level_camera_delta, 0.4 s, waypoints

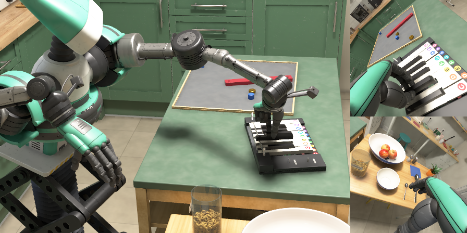R -207 696 1097, 1 100 0, 89 -1 -45, 96, tips 15 -12 123, 21 106 124, 4 106 125, -13 107 122, -28 104 102. L 253 843 1506, 1 100 3, 5 3 -100, 6, tips 15 -37 124, 24 -58 125, 6 -58 125, -10 -42 56, -22 -42 51. Base. Camera 915, -2 46 89, 100 4 0

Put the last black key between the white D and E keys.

R500500500t500500500 L501502501501498497494t502485494i499508497m500507497r500500500l501500500 B500500500
